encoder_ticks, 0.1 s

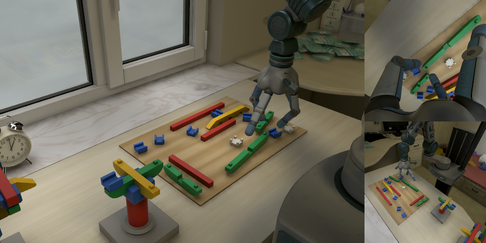R joints 71 -66 14 133 -1 33 -12, 399 -179 96, 0 1 -100, 99 12 0, 35, tips 0 -27 158, 124 0 138, 0 28 158, -124 0 138. Torso joints 590. Base. Camera -33 565 568, 63 -59 -51, -68 -73 1
2853,1302,2209,3557,2040,2428,1915,35,0,-27,158,124,0,138,0,28,158,-124,0,138,590,0,0,2048

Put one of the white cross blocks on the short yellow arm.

2892,1363,2267,3515,2042,2408,1810,36,0,-27,158,124,0,138,0,28,158,-124,0,138,590,0,0,2048
